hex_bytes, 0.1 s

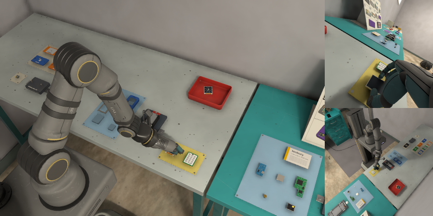R -25 945 589, 19 94 28, 87 -2 -50, 18, tips 14 17 91, 14 59 92, 5 37 56. Base. Camera 962, -5 77 64, 100 7 0

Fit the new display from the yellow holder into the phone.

8128027DC800800800F58800800800800800800800800800800800800
